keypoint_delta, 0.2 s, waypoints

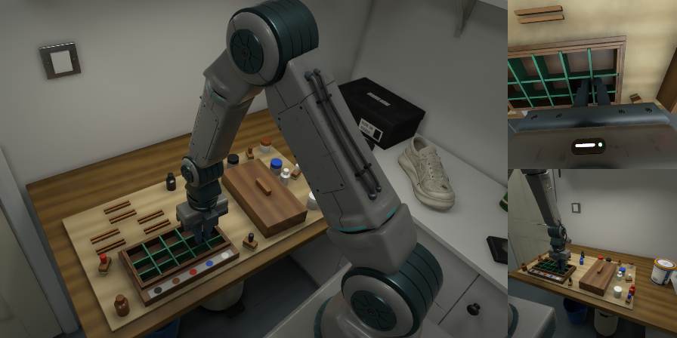R -60 740 597, 0 100 0, 81 0 59, 13. Base. Camera 787, 6 65 76, 100 -9 0

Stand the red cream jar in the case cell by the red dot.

R500475517501500499500500500 B500500500
